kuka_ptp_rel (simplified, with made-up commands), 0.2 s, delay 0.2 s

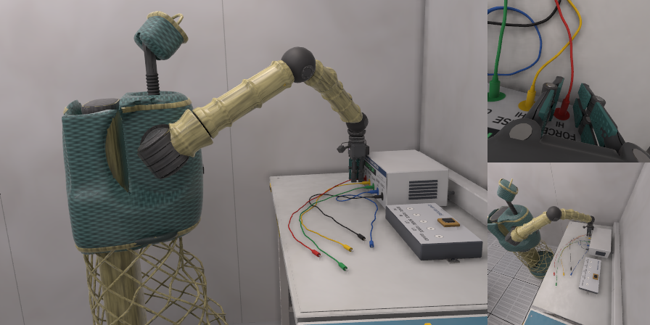R joints 121 -5 34 75 -32 -56 52, 840 111 907, -1 0 -100, 16 99 0, 30. Torso joints 598. Base. Camera 110 -1640 1441, 14 96 -24, 99 -16 -5

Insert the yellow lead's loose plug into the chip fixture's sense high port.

PTP_REL {A1 1.65, A2 0.20, A3 0.32, A4 1.28, A5 0.53, A6 -0.34, A7 0.25}
